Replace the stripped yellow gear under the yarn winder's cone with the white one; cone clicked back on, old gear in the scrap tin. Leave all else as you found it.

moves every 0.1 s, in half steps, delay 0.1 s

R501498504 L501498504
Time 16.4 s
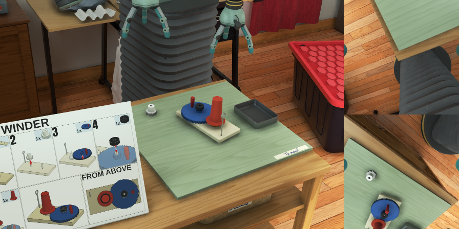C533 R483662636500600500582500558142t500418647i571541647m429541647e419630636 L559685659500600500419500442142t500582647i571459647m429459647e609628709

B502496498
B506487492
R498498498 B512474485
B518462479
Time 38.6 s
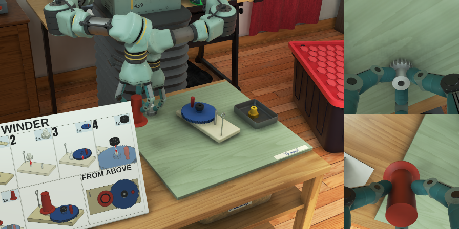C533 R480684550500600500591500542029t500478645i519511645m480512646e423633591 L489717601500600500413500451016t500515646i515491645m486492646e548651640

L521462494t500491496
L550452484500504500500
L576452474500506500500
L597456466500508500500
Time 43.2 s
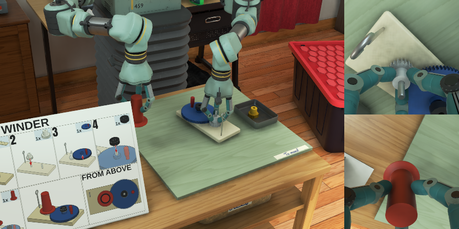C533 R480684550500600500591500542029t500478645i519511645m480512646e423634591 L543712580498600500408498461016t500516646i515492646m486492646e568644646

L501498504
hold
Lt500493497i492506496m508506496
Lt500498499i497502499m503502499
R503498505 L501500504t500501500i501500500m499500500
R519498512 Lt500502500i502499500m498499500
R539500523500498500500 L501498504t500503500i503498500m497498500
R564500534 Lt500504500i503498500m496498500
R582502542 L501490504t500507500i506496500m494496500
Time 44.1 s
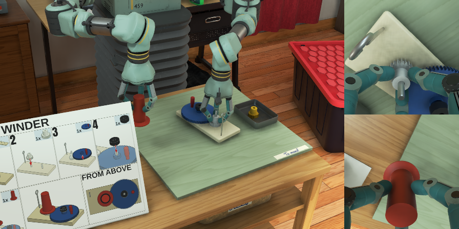C533 R485685552500600500591500542029t500478645i519511645m480512646e427634591 L543713580498600500408498461022t500519646i517490646m483491646e568645646

R594502550 L501474504i504497500
R598504551 L503456505t500504500
R601504553 L512434510
R601504553 L528424517i501500501
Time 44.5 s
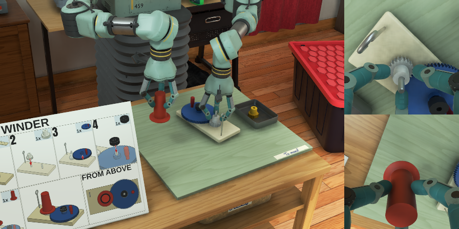C533 R502686560500600500591500542029t500478645i519511645m480512646e441635591 L543708580498600500408498461034t500525646i522487646m478488646e569640647

R601502553 L555430528
R601502553 L580448541502502498500
R603504553 L596462548
R600506551 L600468551500504498500
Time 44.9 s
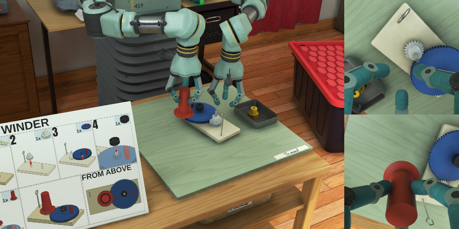C533 R521687569500600500591500542029t500478645i519511645m480512646e457635595 L554696585499600500408499461035t500526646i523487647m478487646e580633653

R594506548 L600468549500504500500
R585506546 L598468549500504500500
R567506537 L593470546
R546508527 L586474544502502498500
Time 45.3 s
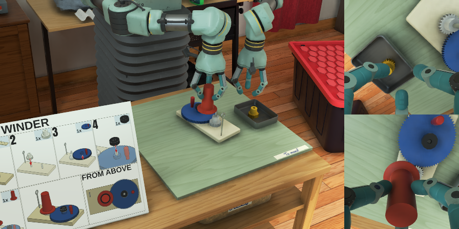C533 R538689577500600500591500542029t500478645i519511645m480512646e473636602 L573691594499600500407499463035t500526646i523487647m478487646e592628664

R524504516 L568478535502502498500
L548482525
L524488516
L507492507
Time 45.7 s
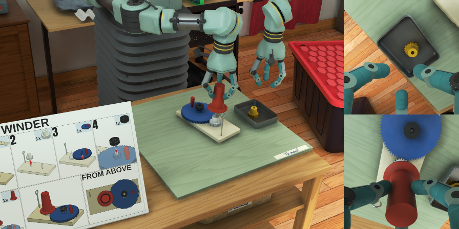C533 R543690580500600500591500542029t500478645i519511645m480512646e477636604 L586687600500600500407500464035t500526646i523487647m478487646e596626670

R496498501
hold
hold
hold
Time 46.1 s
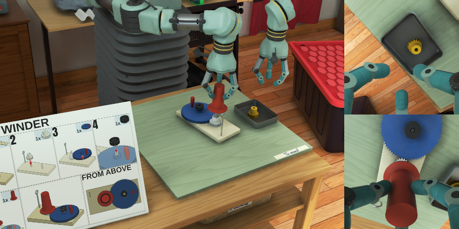C533 R543690580500600500591500542029t500478645i519511645m480512646e477636604 L586687600500600501407500464035t500526646i523487647m478487646e596626670

hold
R492496502
R490498500i480492489m519491490 L494496499
hold
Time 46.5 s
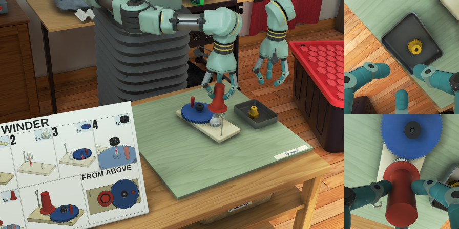C533 R543690580500600500591500542029t500478645i519511645m480512646e476636604 L586687600500600501407500464035t500526646i523487647m478487646e596626670

hold
R496496503
hold
hold
R495502505498500500500e509512506 Le494502493
